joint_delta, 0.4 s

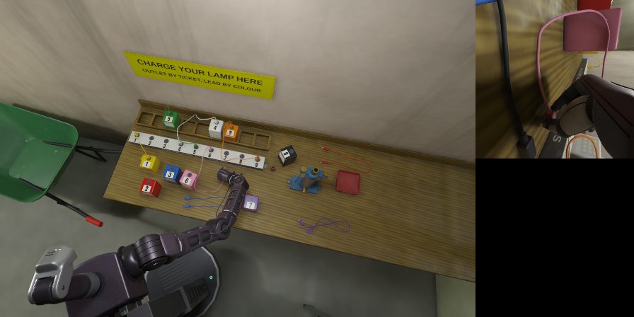R joints -8 44 27 50 103 -59 -147, 361 -547 16, 58 -33 -74, 50 87 0, 1, tips 12 30 104, 13 50 106, 5 37 55, -8 34 50, -18 33 45. Torso joints 813. Base. Camera -99 -413 1387, 34 -16 -93, -46 -89 -1

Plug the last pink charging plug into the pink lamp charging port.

R380584485705463564848499t502509497i502489497m500500498r500501498l500501498 B500500500
